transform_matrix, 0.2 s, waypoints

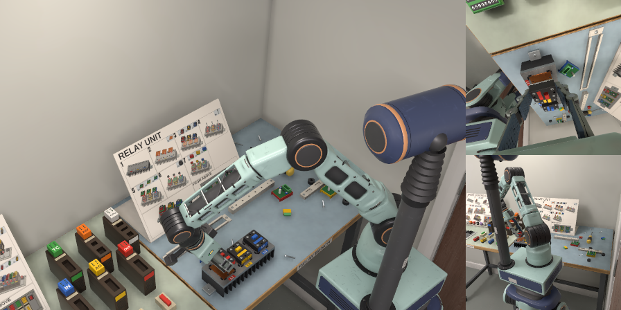R 308 337 108, 5 -51 -86, 99 11 -1, 57. Base. Camera -496 985 1382, 58 -49 -65, -62 -78 4
matrix: -0.095 0.994 0.050 0.308 0.856 0.107 -0.507 0.337 -0.509 -0.005 -0.861 0.108; gripper: 0.057
base: 0.000 0.000 0.000

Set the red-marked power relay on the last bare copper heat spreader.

matrix: -0.094 0.994 0.048 0.308 0.861 0.106 -0.497 0.337 -0.499 -0.005 -0.867 0.100; gripper: 0.049
